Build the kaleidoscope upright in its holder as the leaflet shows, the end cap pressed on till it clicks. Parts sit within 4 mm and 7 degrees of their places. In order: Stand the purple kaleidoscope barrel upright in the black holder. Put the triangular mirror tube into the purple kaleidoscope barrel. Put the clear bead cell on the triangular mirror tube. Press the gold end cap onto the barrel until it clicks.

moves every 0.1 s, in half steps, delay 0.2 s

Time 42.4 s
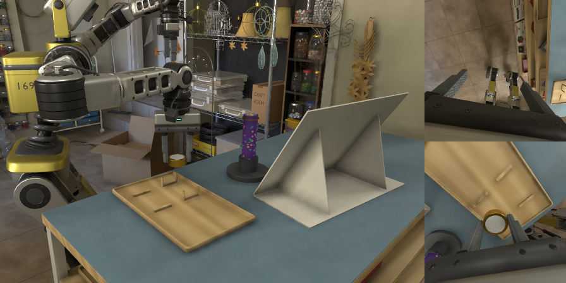C519 R480591465499600500401499483048e434539410 L460541599500600500531500405110e404504642

R574444550
R576444550
R576446552
R576448552
R578452552
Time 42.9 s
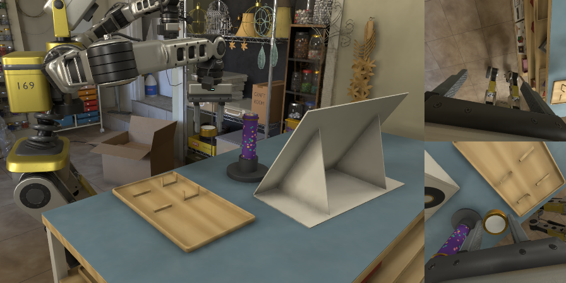C519 R500575478499600500401499483048e454525424 L460541599500600500531500405110e404504642

R578458552
R573468548
R563480544e532482570
R549488532499500496500
R533496520
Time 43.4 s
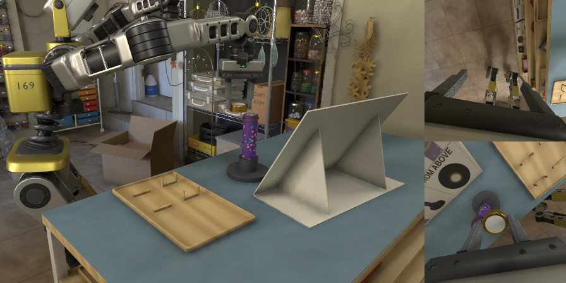C519 R521563493498600500401498483048e468517445 L460541599500600500531500405110e404504642

R518502512
R509502505
hold
hold
hold
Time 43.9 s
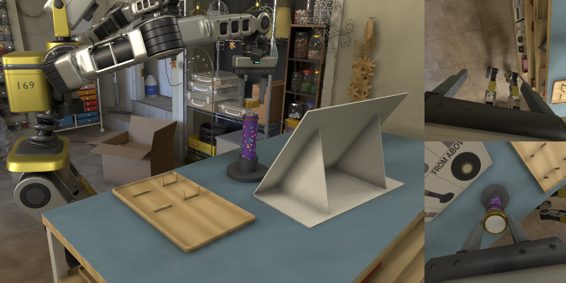C519 R529562498500600500401500483048e472516454 L460541599500600500531500405110e404504642

hold
R500506498
R500514498
R500522498
R500528498502500502500
R500528498
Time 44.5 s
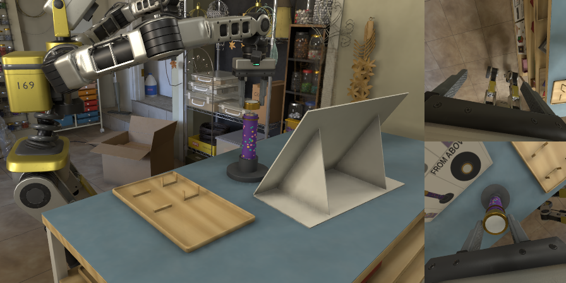C519 R529564498500600500401500483048e472516454 L460541599500600500531500405110e404504642

R500524500
R500518500
R500518500
R502520500
R500516500
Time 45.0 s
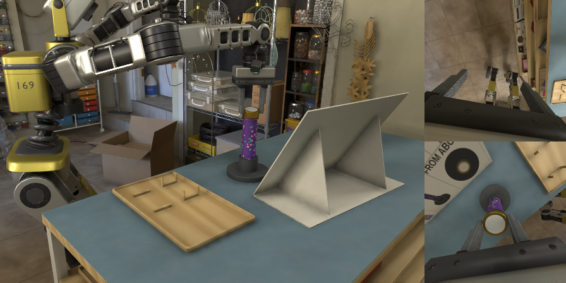C519 R529569498500600501401500483048e473519452 L460541599500600500531500405110e404503642

R500516500
R500518498
hold
R500516498
R502512498
